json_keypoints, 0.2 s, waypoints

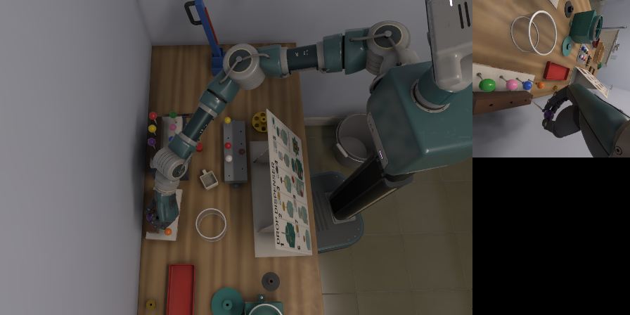R 717 34 168, 76 7 -65, -40 83 -39, 16, tips 15 30 125, 24 60 126, 7 61 125, -10 43 56, -22 42 51. Camera 514 282 1268, -7 -33 -94, -98 19 1
{"arm": {"points": [625.7, 25.5, 246.2, 724.0, 18.8, 175.3, 709.5, 48.5, 161.5], "thumb": [15.4, 29.8, 124.7], "index": [24.0, 59.9, 125.7], "middle": [6.5, 61.2, 124.9], "ring": [-9.9, 42.8, 56.3], "little": [-22.1, 42.0, 50.7]}}

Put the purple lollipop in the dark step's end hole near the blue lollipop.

{"arm": {"points": [625.2, 23.4, 244.0, 720.6, 22.8, 170.5, 712.0, 40.3, 162.3], "thumb": [16.2, 39.2, 122.4], "index": [22.9, 55.3, 124.2], "middle": [6.4, 58.2, 123.9], "ring": [-10.0, 43.0, 56.4], "little": [-21.4, 41.1, 52.1]}}
